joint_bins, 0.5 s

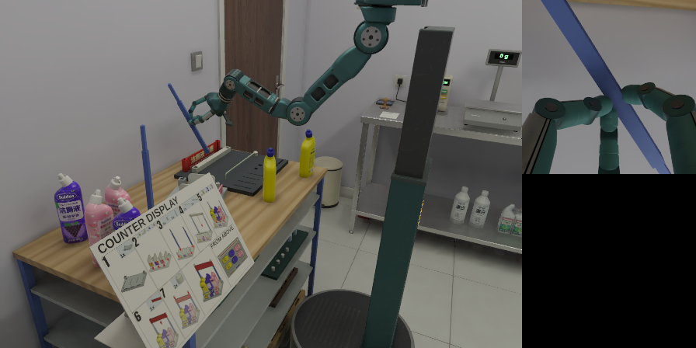R joints -11 33 85 -21 -84 -51, 711 118 283, 77 37 -53, 0 82 57, 7, tips 0 -5 147, 20 11 153, -6 4 149. Torso joints 834. Base. Camera -178 1353 718, 39 -83 -41, -90 -44 2

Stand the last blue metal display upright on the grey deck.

104 107 125 120 170 222 44 128 128 128 128 128 128 128 128 128 128 128 128 128
